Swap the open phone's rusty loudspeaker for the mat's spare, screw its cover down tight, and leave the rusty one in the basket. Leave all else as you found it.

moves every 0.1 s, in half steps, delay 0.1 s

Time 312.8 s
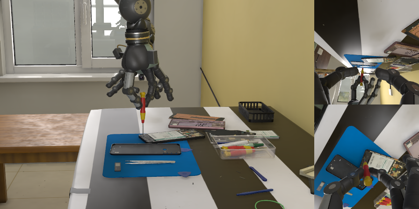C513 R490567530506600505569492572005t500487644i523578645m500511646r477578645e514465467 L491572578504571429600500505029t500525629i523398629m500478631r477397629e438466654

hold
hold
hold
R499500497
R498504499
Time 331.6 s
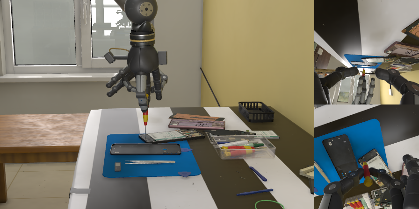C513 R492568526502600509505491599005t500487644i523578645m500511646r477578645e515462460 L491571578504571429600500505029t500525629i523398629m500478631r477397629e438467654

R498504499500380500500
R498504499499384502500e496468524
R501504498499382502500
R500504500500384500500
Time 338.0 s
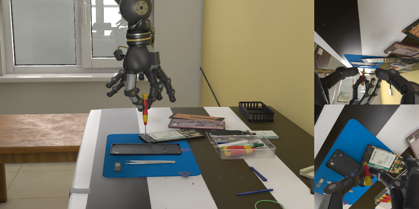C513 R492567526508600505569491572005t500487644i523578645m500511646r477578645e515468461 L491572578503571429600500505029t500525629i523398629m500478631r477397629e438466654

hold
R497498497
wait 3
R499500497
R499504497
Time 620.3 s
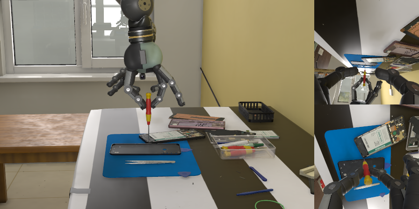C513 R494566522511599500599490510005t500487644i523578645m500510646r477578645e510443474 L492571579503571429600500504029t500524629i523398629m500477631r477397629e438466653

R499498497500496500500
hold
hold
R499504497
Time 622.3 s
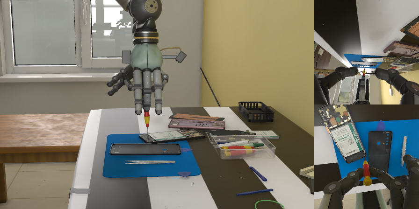C513 R493567523498599490487490401005t500487644i523578645m500510645r477578645e513460469 L492571578503571429600500504029t500524629i523398629m500477631r477397629e438466653

R500504500501616498500e503508482
R500504500501616498500
R501504498500616500500e504520469
R501504498502616501500
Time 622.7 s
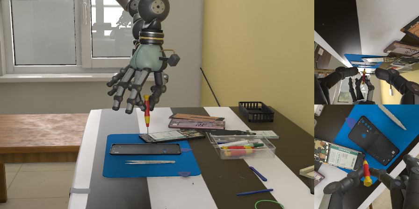C513 R493568523492599494423490437005t500487644i523578645m500510645r477578645e513462465 L492571579503571429600500504029t500524629i523398629m500477631r477397629e438466653

R502502496503616499500
R502504496500616500500
R502504494500618500500e500520465
R501504494500618500500e500508470
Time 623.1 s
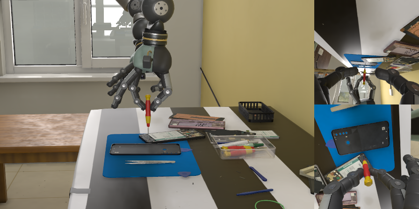C513 R494568524490599503402490518005t500487644i523578645m500510645r477578645e514469456 L492571578503571429600500504029t500524629i523398629m500477631r477397629e437467653

R498504495501616498500
R498504495503616499500
R499504493502618501500
R499504493500618500500e496528485
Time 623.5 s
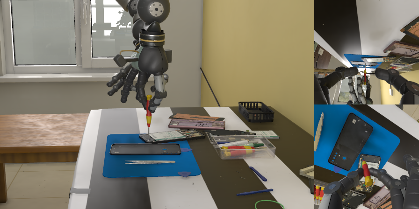C513 R495567523496599510450490586005t500487644i523578645m500511646r477578645e514473449 L492571579503571429600500504029t500524629i523398629m500477631r477397629e438466653

R496504494501614498500
R495502496501604498500e502496512
R497498497502570501500e504476515
R499494497500524500500e506468511
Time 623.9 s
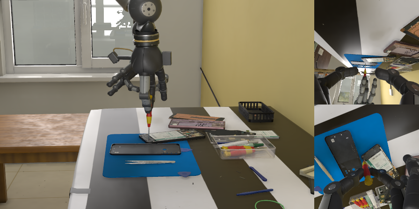C513 R495567522504599510526490596005t500487644i523578645m500511646r477578645e513476449 L492571579503571429600500504029t500524629i523398629m500477631r477397629e437467653

R498490499500462500500e507460505
R498490499500412500500e506458502
R499494502500390500500e504468500
R499498502499386502500
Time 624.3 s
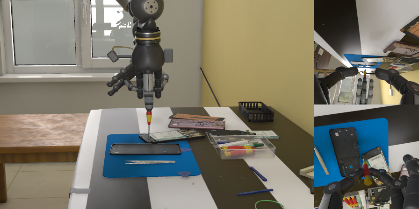C513 R495566522500599510489490599006t500487644i523578645m500510646r477578645e514468450 L492571579503571429600500504029t500524629i523398629m500477631r477397629e438466653

R499498502499384502500
R497498501499384502500
R497498501500386500500
R495498502500384500500
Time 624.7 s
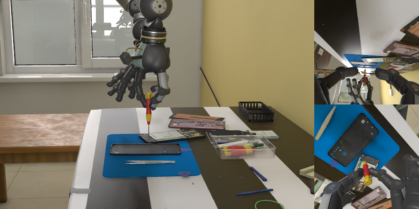C513 R495566523492599506418490556006t500487644i523578645m500510646r477578645e515462453 L492571579503571429600500504029t500524629i523398629m500477631r477397629e438466653

R496498500500384500500
R496498500499384502500
R494498498499386502500e492464549
R494498498500384500500
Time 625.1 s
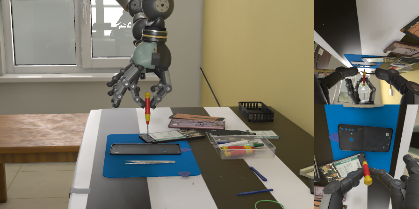C513 R494566523489599498404489473006t500487644i523578645m500510646r477578645e514456462 L492571579503571429600500504029t500524629i523398629m500477631r477397629e438466653

R494498498500386500500
R497498497500386500500e482460553
R498498495499386502500e483466545
R496498494499386502500e490486528
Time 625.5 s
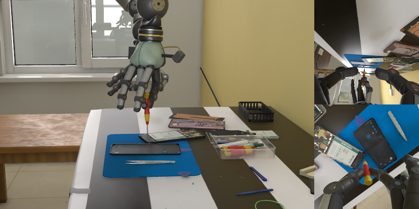C513 R493566523495599491459489410006t500487644i523578645m500510646r477578645e511447473 L492571579503571429600500504029t500524629i523398629m500477631r477397629e437467653

R496498494500386500500e497506512
R496500494500384500500e501512503
R498498495499384502500e506520492
R500498496499386502500e505520487
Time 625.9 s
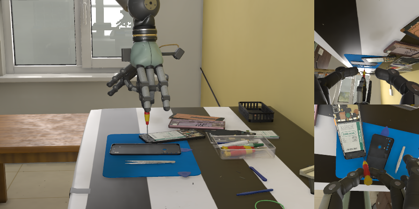C513 R493566522503599490542490410006t500487644i523578645m500510646r477578645e510446476 L492571578503571429600500504029t500524629i523398629m500477631r477397629e437467653

R500500496500386500500e501506492
R500498496500384500500
R502496496498384499500
R502498496498390499500
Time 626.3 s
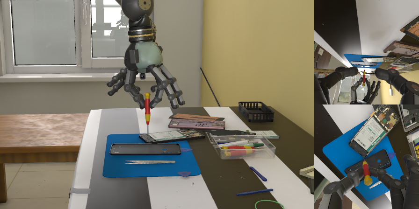C513 R494566522510599496596489473006t500487644i523578645m500510646r477578645e511447474 L492571578503571429600500504029t500524629i523398629m500477631r477397629e437467653

R501500498499430502500
R500500496499474502500
R499498497
hold
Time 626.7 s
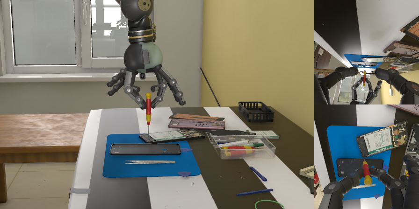C513 R494566521511599500598490516006t500487644i523578645m500510646r477578645e510442474 L492571579503571429600500504029t500524629i523398629m500477631r477397629e437467653

hold
R498504499
R496508498
R497508497
R499508497
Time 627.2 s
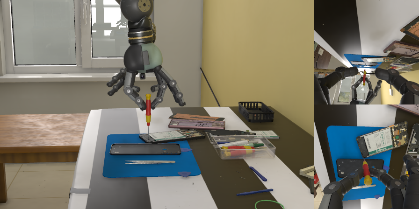C513 R494567522511599500598490516006t500487644i523578645m500510646r477578645e510443474 L492571579503571429600500504029t500524629i523398629m500477631r477397629e437467653

hold
hold
R496504498503548499500
R496504500503596499500e509548493
